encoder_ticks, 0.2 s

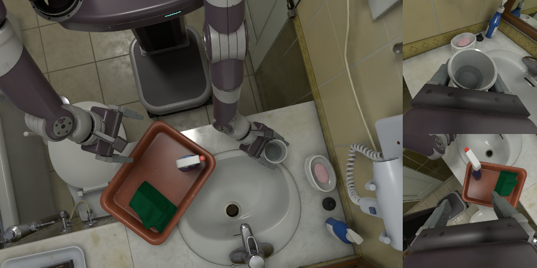R joints -1 5 35 104 45 34 80, 433 -96 333, 18 40 -90, 90 -44 -2, 94. L joints -6 49 75 33 67 -49 156, 559 289 109, 59 63 -50, 73 -69 0, 73. Torso joints 850. Camera 521 62 1078, -8 1 -100, 23 97 -1
2039,2102,2446,3226,2562,2432,2957,94,1974,2611,2903,2421,2815,1492,3820,73,850

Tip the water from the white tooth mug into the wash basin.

2039,2102,2447,3226,2563,2432,2956,94,1990,2626,2897,2394,2705,1538,3808,63,850
